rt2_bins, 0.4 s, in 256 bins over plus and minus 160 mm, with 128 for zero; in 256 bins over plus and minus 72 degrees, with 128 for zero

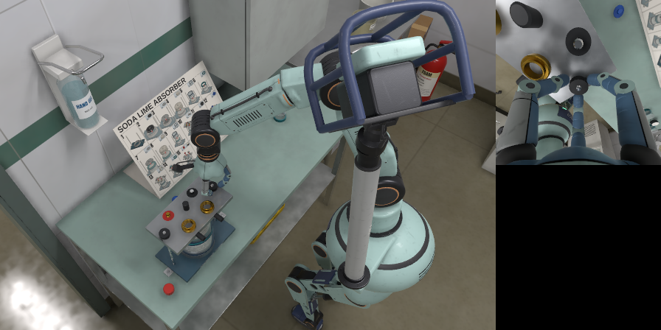R 355 276 223, -1 0 -100, 39 -92 0, 32, tips 0 -24 146, 21 12 146, -20 12 146. Base. Camera -167 767 1283, 37 -47 -80, -78 -62 0

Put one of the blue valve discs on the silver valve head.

0 128 128 133 128 128 128 176 128 126 128 130 129 128 127 129 128 128 128 128
